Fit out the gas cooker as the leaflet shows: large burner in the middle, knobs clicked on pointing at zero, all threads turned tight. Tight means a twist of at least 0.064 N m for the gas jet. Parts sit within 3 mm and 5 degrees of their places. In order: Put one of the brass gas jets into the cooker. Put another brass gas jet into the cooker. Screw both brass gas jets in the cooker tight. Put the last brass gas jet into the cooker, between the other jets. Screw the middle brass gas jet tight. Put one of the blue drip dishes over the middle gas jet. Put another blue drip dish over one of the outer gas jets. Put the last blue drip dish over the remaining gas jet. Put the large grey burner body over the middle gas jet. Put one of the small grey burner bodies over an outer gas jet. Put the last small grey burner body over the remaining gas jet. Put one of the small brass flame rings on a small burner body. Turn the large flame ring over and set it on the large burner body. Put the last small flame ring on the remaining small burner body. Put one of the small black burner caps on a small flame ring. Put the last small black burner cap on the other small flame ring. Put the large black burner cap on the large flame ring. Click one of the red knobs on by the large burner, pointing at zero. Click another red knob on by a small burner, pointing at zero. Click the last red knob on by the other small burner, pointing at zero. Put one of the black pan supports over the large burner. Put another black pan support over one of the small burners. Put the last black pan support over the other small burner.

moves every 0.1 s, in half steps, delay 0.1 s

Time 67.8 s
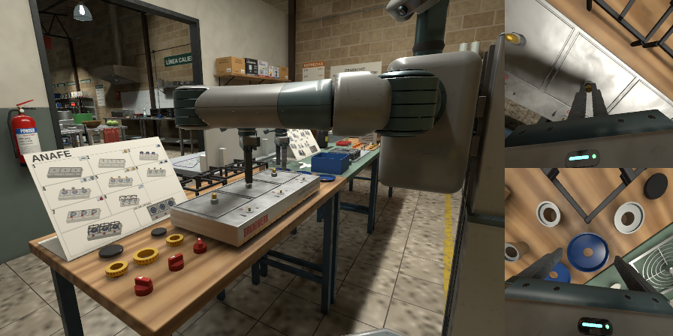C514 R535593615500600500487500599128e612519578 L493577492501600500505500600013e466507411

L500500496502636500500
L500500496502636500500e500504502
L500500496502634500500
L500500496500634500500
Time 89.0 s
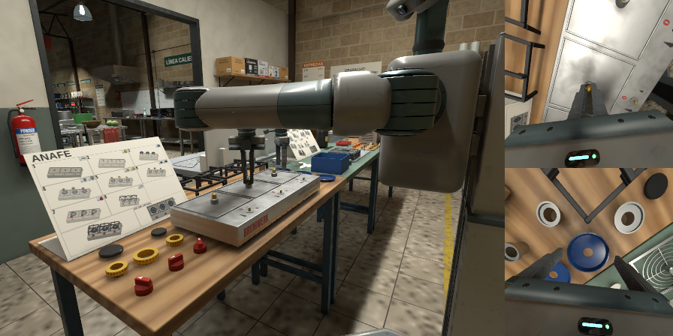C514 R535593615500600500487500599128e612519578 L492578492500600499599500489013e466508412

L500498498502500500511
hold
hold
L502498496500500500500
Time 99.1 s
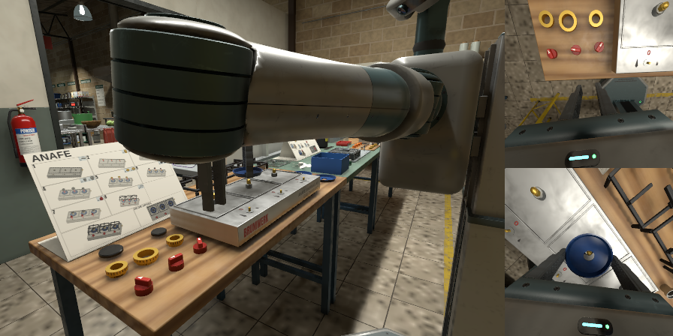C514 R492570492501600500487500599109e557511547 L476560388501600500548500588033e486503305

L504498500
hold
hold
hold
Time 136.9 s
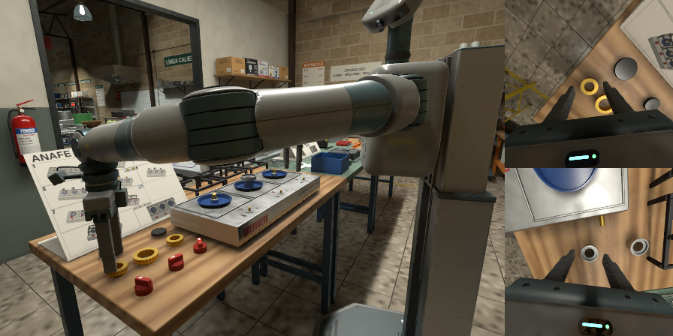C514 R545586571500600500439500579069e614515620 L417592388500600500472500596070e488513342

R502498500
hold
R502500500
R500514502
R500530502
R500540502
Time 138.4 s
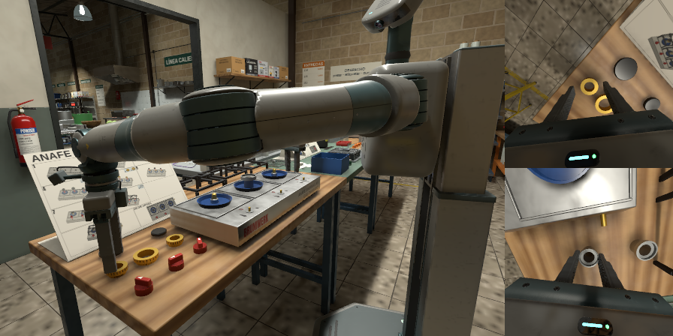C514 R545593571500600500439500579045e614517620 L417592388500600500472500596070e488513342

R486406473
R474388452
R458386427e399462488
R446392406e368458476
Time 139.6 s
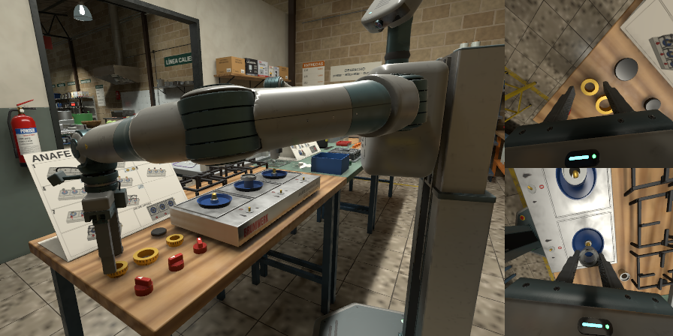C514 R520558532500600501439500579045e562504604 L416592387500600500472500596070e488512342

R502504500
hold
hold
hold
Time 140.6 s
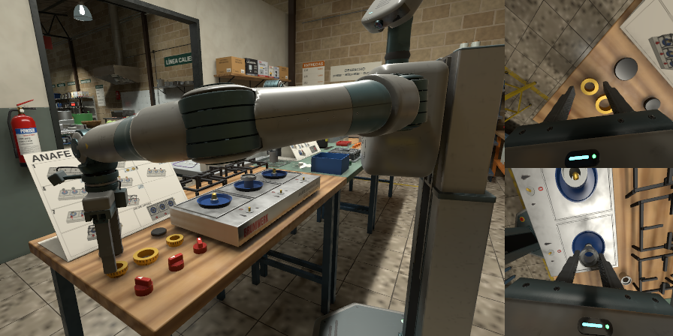C514 R519560532500600500439500579045e563505604 L416592387500600500472500596070e488512342

R504522500
R504544500
R504560500
R504556502
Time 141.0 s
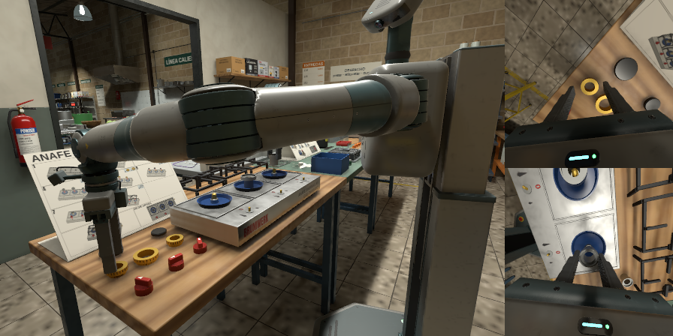C514 R520564532500600500439500579045e563507604 L416592387500600500472500596070e488512342

R504544502
R504534502
R502526500
R502524500
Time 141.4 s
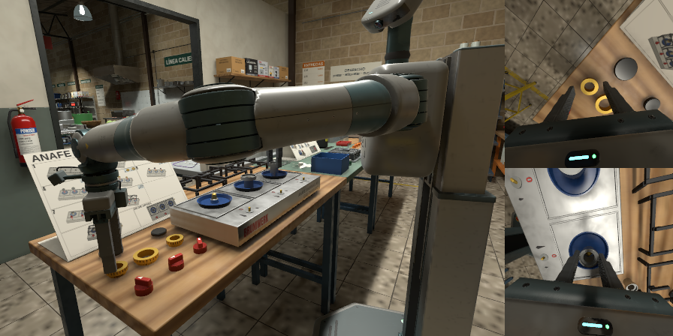C514 R520572532500600500439500579045e563512604 L416592387500600500472500596070e488512342

R502516500
hold
hold
hold
R502500502500500500520
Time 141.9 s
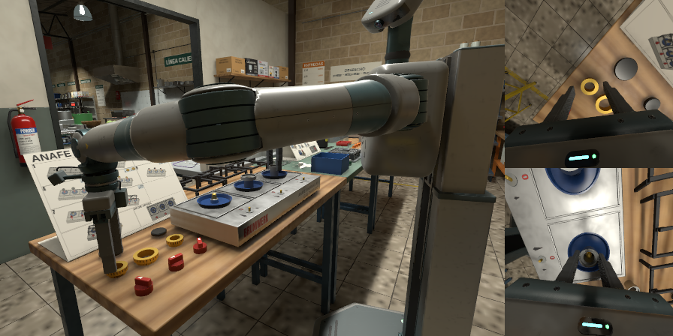C514 R520575532500600500439500579045e563514604 L416592387500600500472500596070e488512342

hold
hold
hold
R502484502
R502462504500502500500
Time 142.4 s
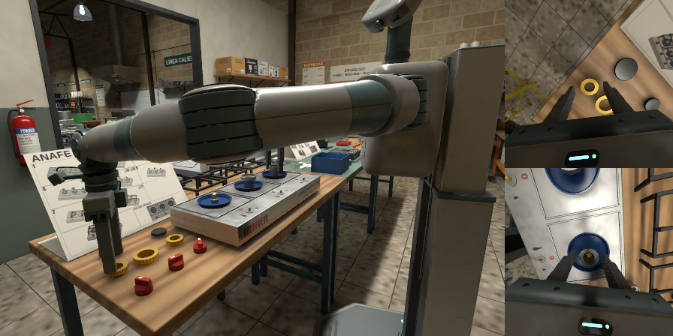C514 R520575532500600500439500579065e563514604 L416592387500600500472500596070e488512342

R502440522500508500500e513460511 Le496504506
R500428552500520500500
R497442591500532500500
R497476621500540500500
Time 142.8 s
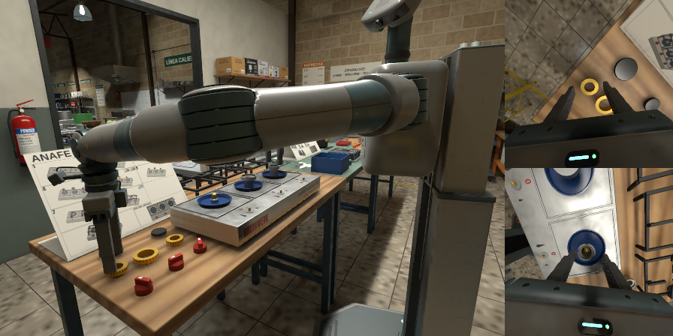C514 R519565537500600500445500583065e569507608 L416592387500600500472500596070e488512342

R497514637500546500503
R495538643500548500500
R495550645500550500500
R495552645502550502500
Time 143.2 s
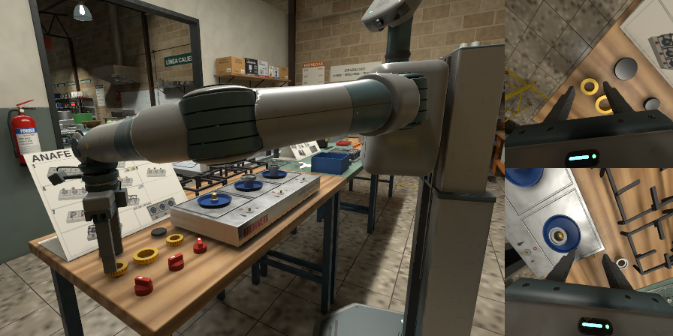C514 R519568561500600499470501595068e586510615 L417592388500600500472500596070e488513342

R495556639502548502500
R496558629502544502500e553512514
R496562603502534502500e539516509
R499562564502522500500e520516504
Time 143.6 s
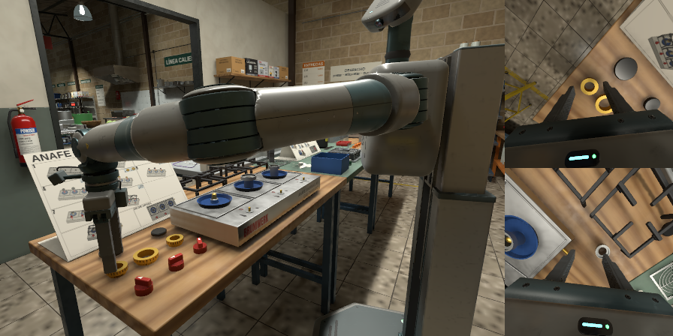C514 R519578585500600499498501600068e598513618 L417592388500600500472500596070e488513342

R500548530e504520500
R501528508e496512498
hold
hold
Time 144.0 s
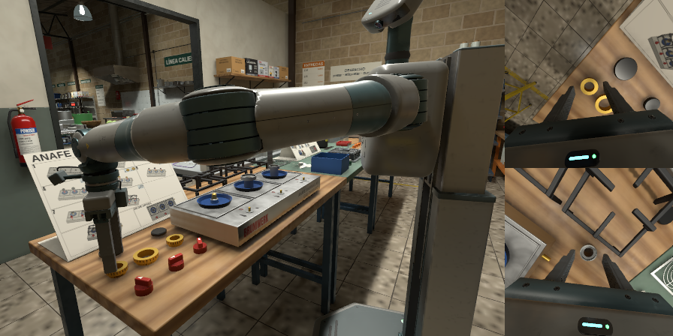C514 R519585591501600500505500600068e599515618 L417592388500600500472500596070e488513342

hold
hold
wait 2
R500498498
hold
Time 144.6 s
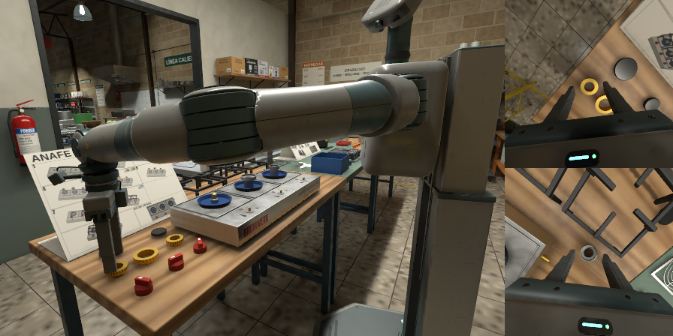C514 R518586590500600500505500600068e599515618 L417592388500600500472500596070e488513342

hold
hold
R502514500
R504530500
R504540500
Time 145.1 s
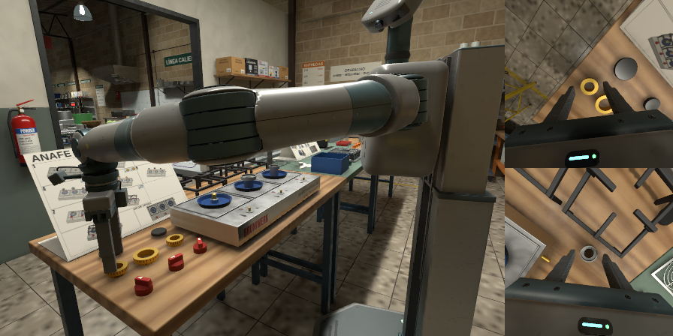C514 R518587590500600500505500600068e599516618 L417592388500600500472500596070e488513342

R504538500
R504526500
R502512498500500502460
R502502498500500502460
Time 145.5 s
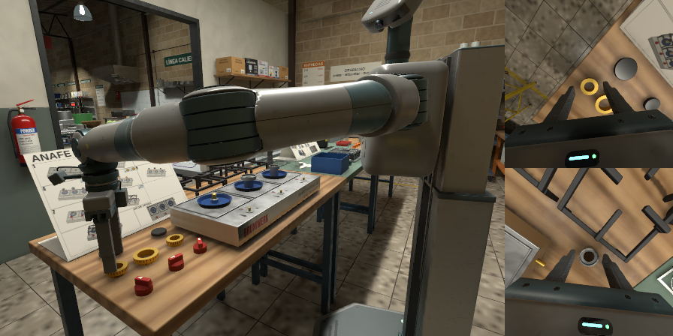C514 R519593590500600500505500600068e599518618 L416592388500600500472500596070e488513342

R502498500500500500460
R502498500500500500500
hold
hold
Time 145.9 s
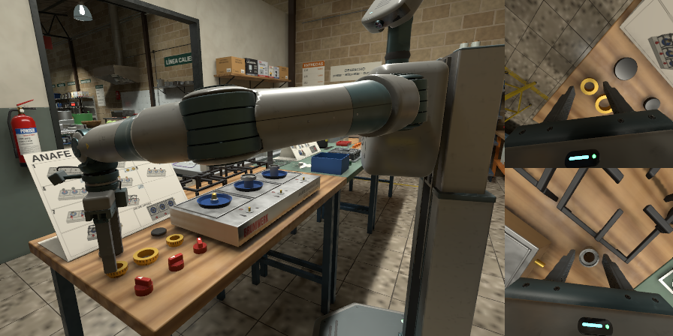C514 R519593590500600500505500600053e599519618 L417592388500600500472500596070e488513342

R502498500500500500460
R502498500500500500490
R502494500500500500490
R502470500500500500490
R502440498
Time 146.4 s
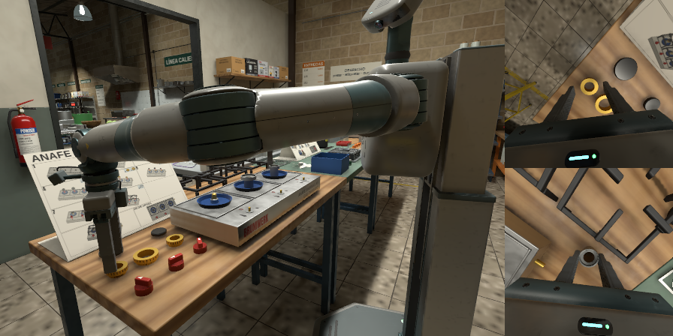C514 R519593590500600500505500600045e599518618 L417592388500600500472500596070e488513342

R497404488
R492384473
R481386439e449456490
R469402408
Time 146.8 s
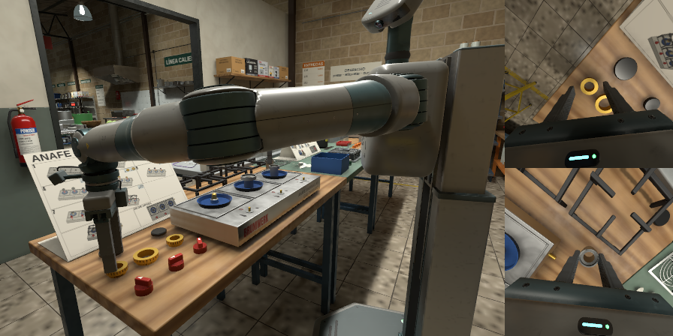C514 R517574586499600500505500600045e596512618 L417592388500600500472500596070e488513342

R458428377
R451448357
R448466348
R450476343
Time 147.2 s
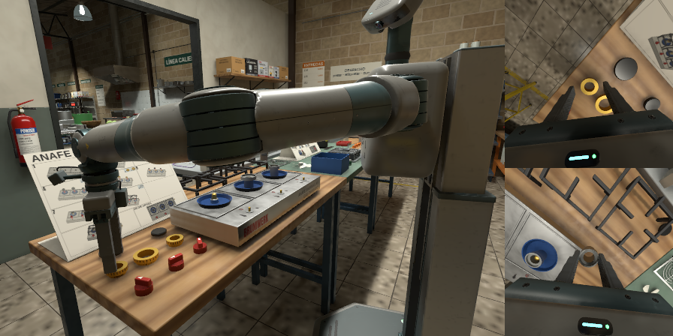C514 R508564563500600501505499600045e577508611 L416592388500600500472500596070e488513342

R447480342
R447480342e371482414
R447480342
R447480342
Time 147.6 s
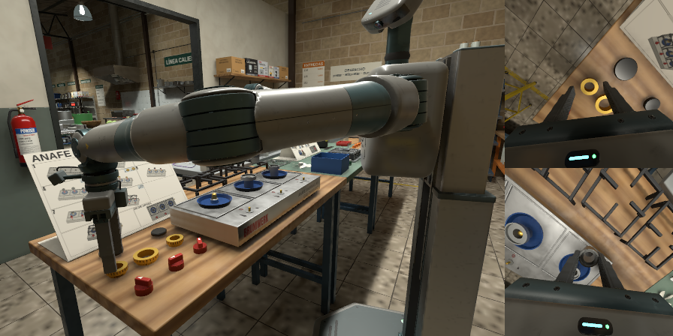C514 R497561536501600501505499600045e553505598 L416592388500600500472500596070e488513342

R447480342
R447480342
R447480342
R448480344
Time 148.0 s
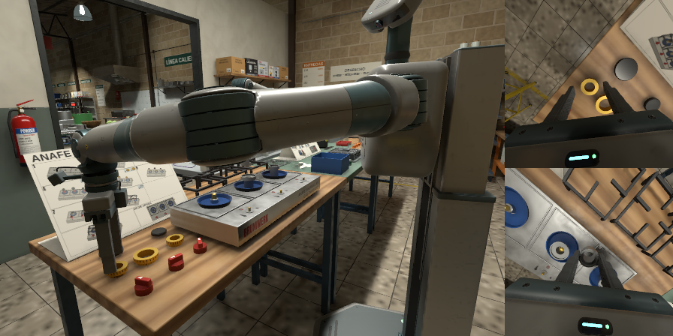C514 R487558508501600501505499600045e533502577 L416592387500600500472500596070e488513342

R448480344
R448480344
R448480344
R446482346
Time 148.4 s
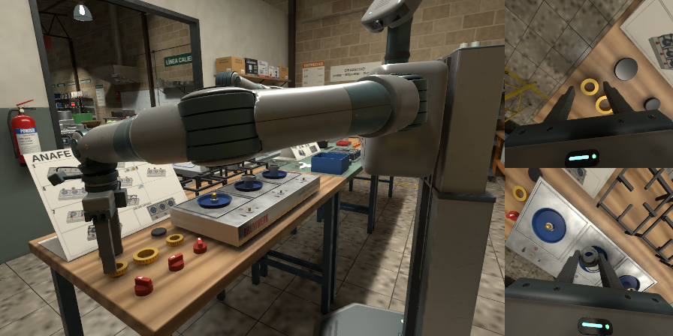C514 R476555480501600501505499600045e519499552 L416592387500600500472500596070e488513342

R448488350
R453498361
R466522400
R482540445
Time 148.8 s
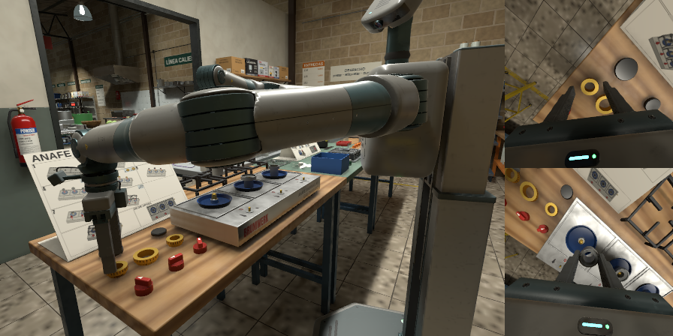C514 R467554456501600501505499600045e513497526 L416592387500600500472500596070e488513342

R493538483
hold
hold
hold
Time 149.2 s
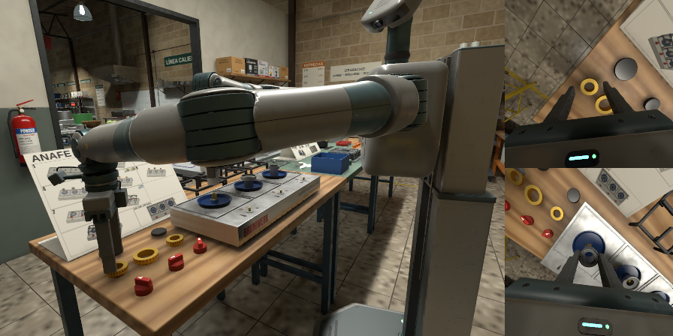C514 R466560453500600500505500600045e513500524 L416592388500600500472500596070e488513342

hold
hold
hold
R502498504
hold
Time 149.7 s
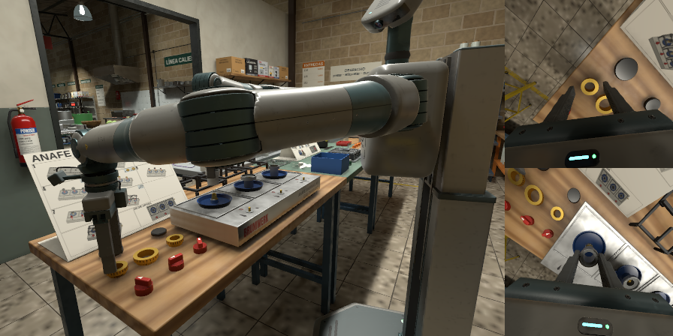C514 R466560453500600500505500600045e513500524 L416592387500600500472500596070e488513342

R504498504
hold
hold
hold
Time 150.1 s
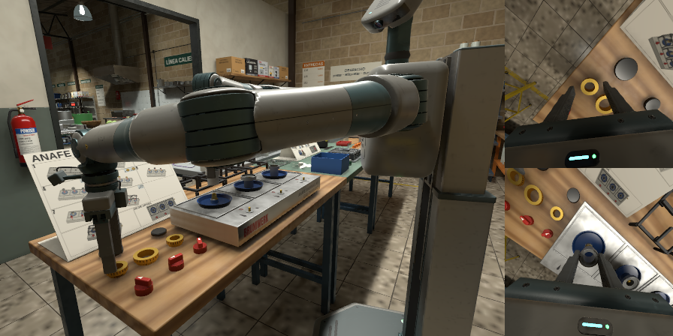C514 R466560454500600500505500600045e513500525 L416592387500600500472500596070e488513342

R502520502
R502544500
R502558502
R502556502
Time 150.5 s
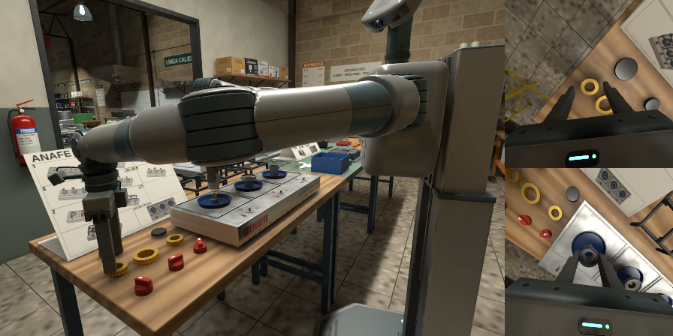C514 R466566454500600500505500600045e512504525 L416592387500600500472500596070e488513342

R504544502
R504532500
R504526502
R502524502
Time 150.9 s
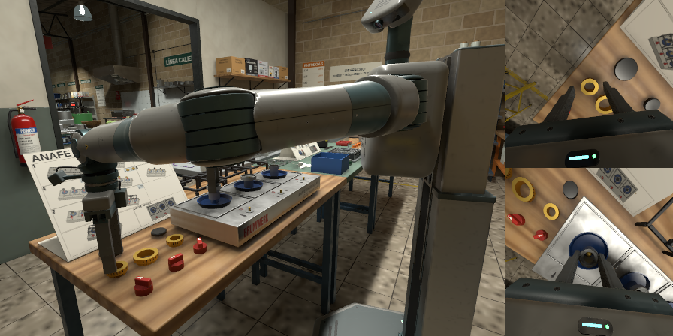C514 R466573454500600500505500600045e512508525 L416592387500600500472500596070e488513342

hold
hold
hold
R504500500500500500520
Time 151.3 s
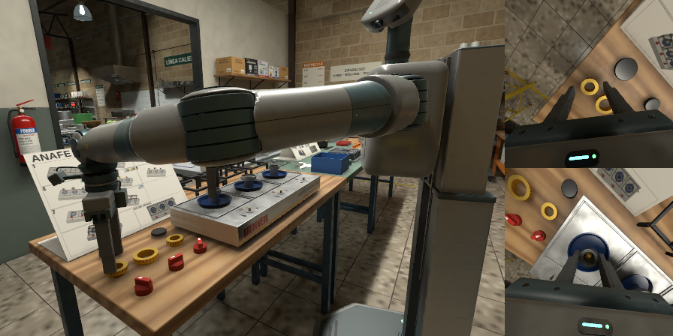C514 R466575454500600500505500600045e512509525 L416592387500600500472500596070e488513342

hold
hold
R502498502
R502492502 L504498502
R502470504 L504508502
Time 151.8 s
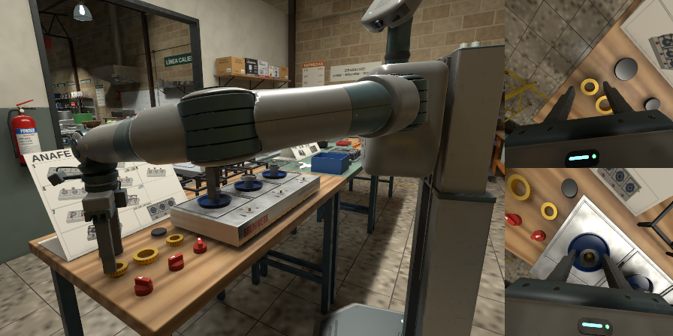C514 R466575453500600500505500600065e512509525 L416592387500600500472500596070e488513342

R505444510 L506520504
R506418532500494502500 L506528504
R511408561500490500500 L506528506
R516422601500484500500 L504518504
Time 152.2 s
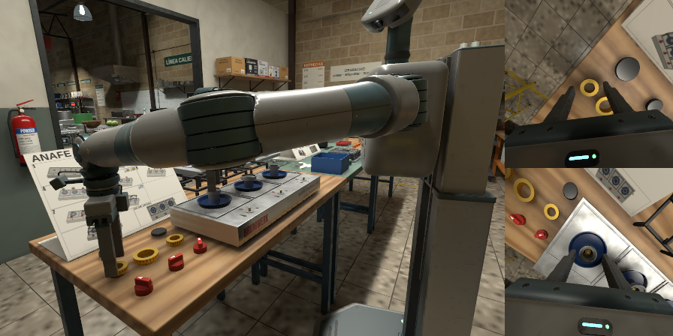C514 R466566456500600500503500600065e513503530 L417596388500600500472500596070e488515342

R520446629500480500503 L504506504500500500460
R522476649500476500500 L504498502500500500460
R522494655500474498500 L504498502500500500460
R525506659500474498500 L502498500500500500490
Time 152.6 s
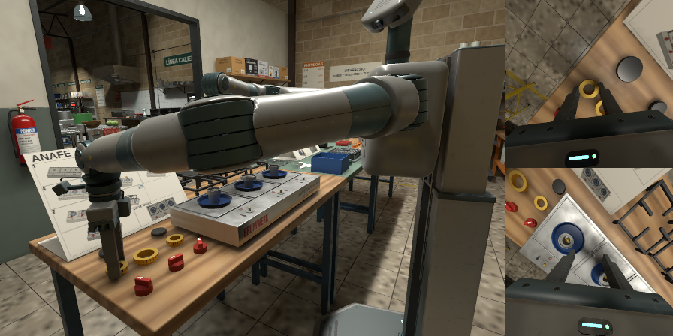C514 R470557478499600500491500600068e519500551 L417598388500600500472500596045e488515342

R525510659500474498500 L502498500500500500490
R525510661500474500500 L502498500500500500490
R525510661502474500500 L504492502
R525508661502474500500 L507472508e496484504
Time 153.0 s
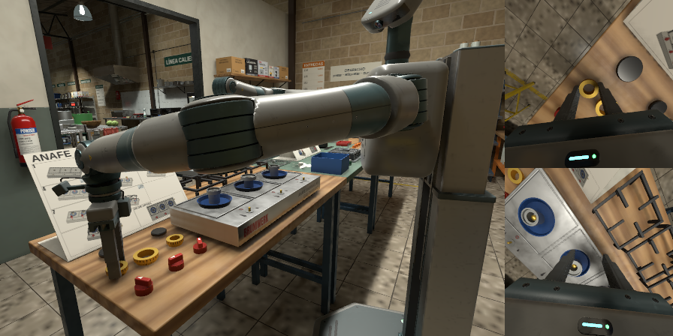C514 R474559506499600499475500597068e531502574 L417598388500600500472500596045e488515342

R525510661502474498503 L513444517
R525508661500474498500 L532420546
R527510660500474498500 L554412574
R525508661500474500500 L574418602
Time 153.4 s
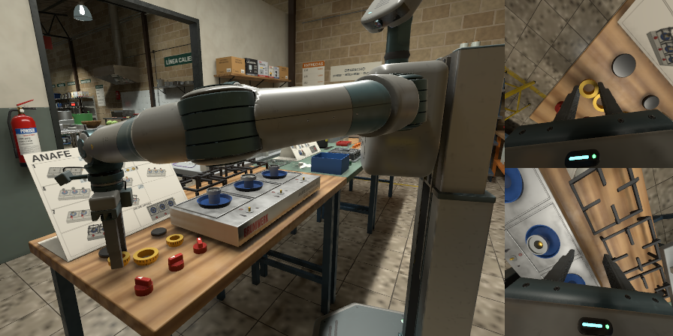C514 R479561534500600500459500591071e545504591 L420589392500600500472500596045e489510341

R525510659502476500500 L584426618
R523510659502476500500 L590434625e479472534
R523510659502474500500 L590436627e473470542
R525510661500474500500 L592438627e470468551
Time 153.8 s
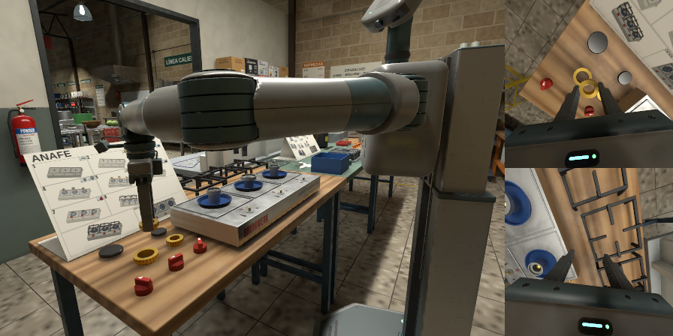C514 R483563562500600500446500584071e560506603 L435577412499600500472500596045e486505345

R525510661500474500503 L592438629e465470563
R525510661500474500500 L592438629e462472573
R523508659502474502500 L592438629e460468583
R525508659502474502500 L590442623e463466587
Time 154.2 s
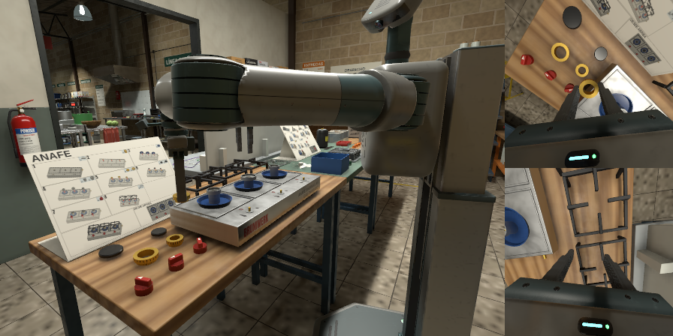C514 R488565590500600499433501574074e572507609 L451566434499600500472500596045e481500356

R525510659502474502500 L585452616
R524512657502474500500 L563482587
R522520649502474500500 L540514555
R518544627502478500500 L520524523
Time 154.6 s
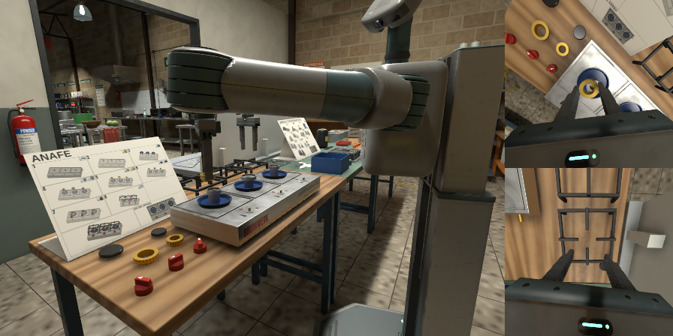C514 R493567618500600499422501563074e578508612 L465560452500600500472500596045e477496368

R514572599504484502500 L508516505
R509596563504490502500
R507604538504494502500
R503596514
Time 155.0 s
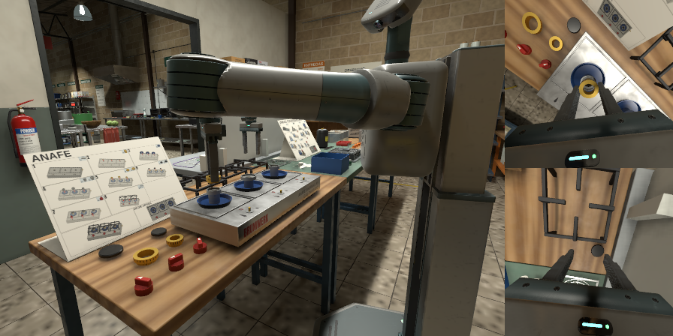C514 R496580635500600499417500555074e578514612 L466563454500600500472500596045e476498369

R502578504
R500546498
hold
hold
